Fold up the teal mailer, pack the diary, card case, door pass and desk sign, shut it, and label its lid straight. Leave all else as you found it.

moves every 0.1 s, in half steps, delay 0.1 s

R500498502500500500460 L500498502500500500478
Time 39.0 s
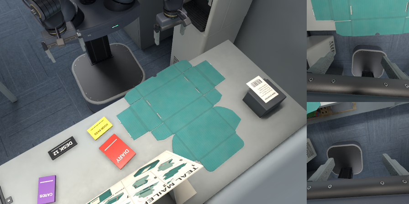C561 R421679404500600500412500453110e367587450 L520684431500600500412500453110e506592501

R510504512496482502460 L487502485492518502500
R527512531488454504460 L465508463480544505500
R538514544484436503500 L450510448474562507500
R542514546484432503500 L446508444472566509500
R542516544484432505460 L446508444472566509500
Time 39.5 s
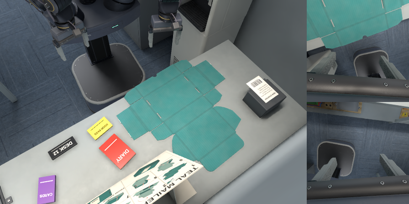C561 R427682410499600491434493425091e368586451 L512686423494599487401492487093e508593501

R542516544484432505466 L446510446472566509500
R542516546484432503500 L446510446470566509500
R542516546484434503500 L446508448470564509500
R542516546484434503500 L446506448472564509500
R542516546484434505500 L444508448472566509500
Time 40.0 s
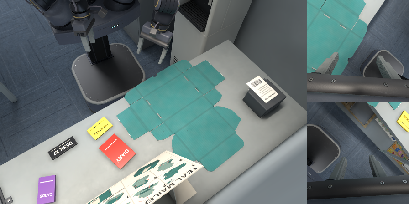C561 R439686422505597476493477403050e372586450 L497689407472591471414489550088e516600496

R542514544484434505500 L446508450472566509500
R544514546486434503500 L446508454472566509500
R531510535490452502500 L459504466478546507500
R513504519496478502500 L481502485490520504500
L496498500
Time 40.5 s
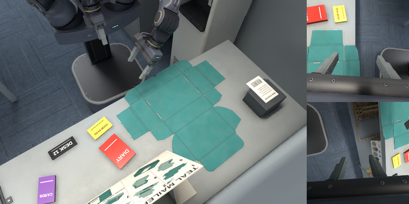C561 R449690432516594470545466417050e379586448 L485691395450582473452500588088e526615484

hold
R498500500
hold
hold
L498498504
hold
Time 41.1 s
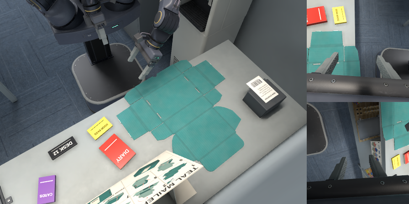C561 R450690432516594470545466417050e379586448 L485691396450582473452500588088e526615484

hold
hold
R498498502 B504502502
B514506506
B526512511
R504502496500500500500 B537517517
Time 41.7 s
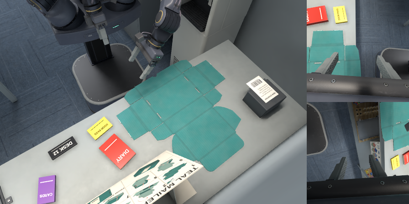C561 R452690431516594470545466418050e382586446 L487691395450582472451500587088e528615483

B546521521
B552523523
B553524523
B550523522
B544521520
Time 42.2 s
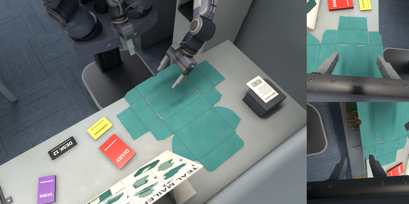C561 R482690417519594472552466421050e410586426 L520691383452582469445499583088e553615475

B538517517
B526512512
R494498502 B513506506
hold
hold
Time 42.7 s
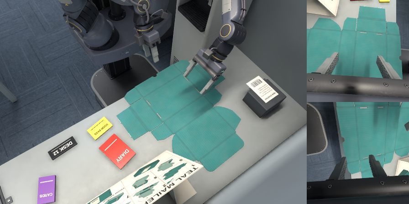C561 R502690409520594473556466424050e429586415 L542691378454582466440499580088e570615472

hold
hold
hold
hold
hold
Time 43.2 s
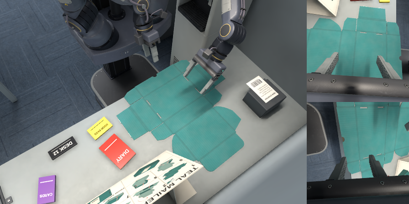C561 R502690409520594473556466424050e429586415 L542691378454582466440500580088e570615471

R498504502 L498504502
R498516502e502518498 L500516502e500520498
R500532500e500536500 L500532500e500536498
R500544500e502544500 L498542500e500546498
R498552502e508546496 L498552502e502548496
R498548502e506544496 L500548502e502546498
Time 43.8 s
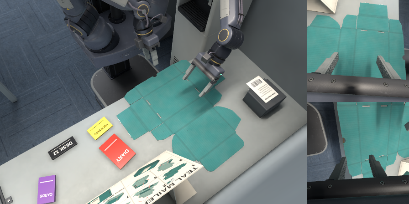C561 R502697409520594473556466424050e430592415 L542698378454582466440500580088e570622471

R498542502e502542498 L500542502e502544498
R498540502e502540500 L498538500e500542498
R498540502e502540500 L498538500e500540498
R500538502e500540500 L498536502e500540500
R500536502e500540500 L498536502e500540500
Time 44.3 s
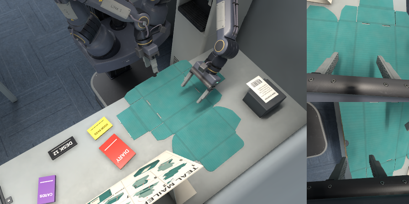C561 R501710409520594472556466424050e431604414 L542711378454582466440500580088e571634471

R498532502e496540500 L500532502e498540500
R498520500e490534504 L500520500e498530502
hold
hold
hold
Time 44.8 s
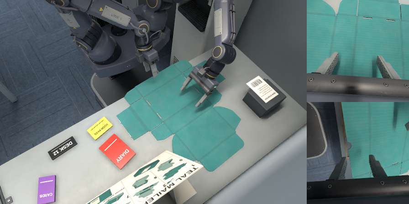C561 R501717409520594472556466424050e429613415 L542718378454582466440500580088e570642471

hold
hold
R500508504 L498528502
R502516504 L498552502
R500512502 L500548502
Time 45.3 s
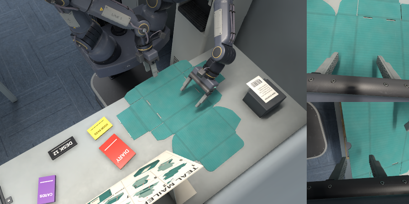C561 R501717410520594472556466424050e430613415 L541720378454582466440500580088e571643471

R498504502 L500530502
L498514502
R502500504 L500508504
R514500513 L512508512
R527500521 L527508525
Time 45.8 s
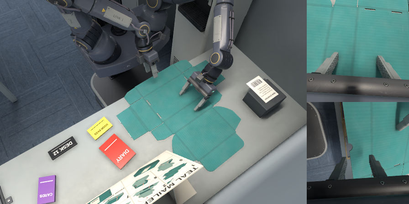C561 R502719410520594472556466424050e432613414 L542727378454582466440500580088e572646469

R533500527 L537508531
R531498527 L535508529
R514498513 L523510521
R494500496
R490498494
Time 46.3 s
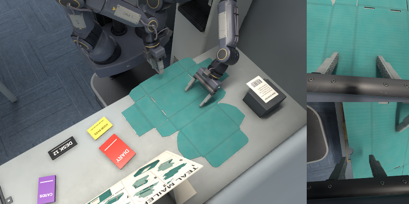C561 R509719415520594472556466424050e440614414 L548727383453581465441500580088e575646475

hold
hold
R498500500 L504508506502500498500
hold
hold
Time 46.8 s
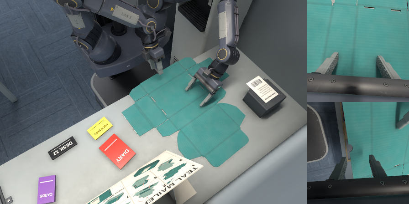C561 R507719414520594472556466424050e438614414 L549727384453581465441500580088e575646475

hold
R500528496 L502514504
R500554492 L502518504
R504550490
R506530490
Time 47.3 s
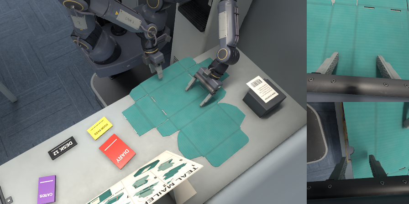C561 R508727413520594472556466424050e443615412 L549727384453581465441500580088e575646475

R509514486
R511500482
R508486488
R504476496 L502518504
R506466494498500498500
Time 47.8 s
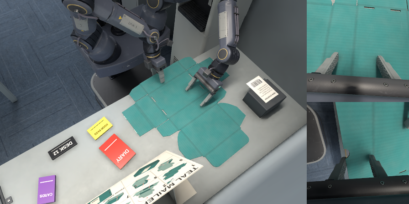C561 R510728410520594473556466424051e447617410 L549727384453581465440500580088e576646475

R508460492496500496500
R511456486494500496500
R515454481494500496500
R523454473496500496500
R529456465496500496500
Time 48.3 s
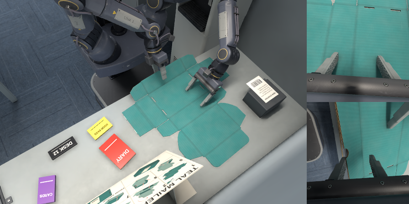C561 R512718407522593470555463425051e440615412 L549727384453581465440500580088e575646475

R534464459494500496500
R534476455494500494500
R536488453
R536502453496500496500
R532516457
